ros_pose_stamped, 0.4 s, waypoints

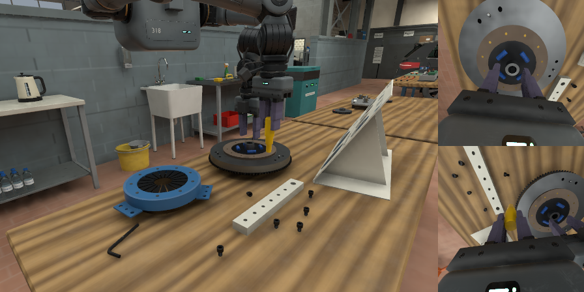R 596 -44 1044, 0 -1 -100, -100 2 0, 25. L 448 43 970, 0 0 -100, 100 4 0, 46. Base. Camera 999 -581 1218, -71 62 -33, 67 75 -2
right_pose: {position: {x: 0.5956, y: -0.0444, z: 1.0444}, orientation: {x: 0.700, y: -0.714, z: 0.001, w: 0.003}}
right_gripper: {position: 0.0247}
left_pose: {position: {x: 0.4478, y: 0.0427, z: 0.9696}, orientation: {x: 0.694, y: 0.720, z: 0.002, w: 0.001}}
left_gripper: {position: 0.0464}
base: {forward: 0.0000, left: 0.0000, turn_left: 0.000}

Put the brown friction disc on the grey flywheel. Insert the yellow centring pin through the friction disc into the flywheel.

right_pose: {position: {x: 0.5064, y: 0.0073, z: 1.0550}, orientation: {x: 0.700, y: -0.714, z: 0.001, w: 0.003}}
right_gripper: {position: 0.0001}
left_pose: {position: {x: 0.3794, y: 0.1325, z: 1.0036}, orientation: {x: 0.555, y: 0.832, z: 0.003, w: 0.001}}
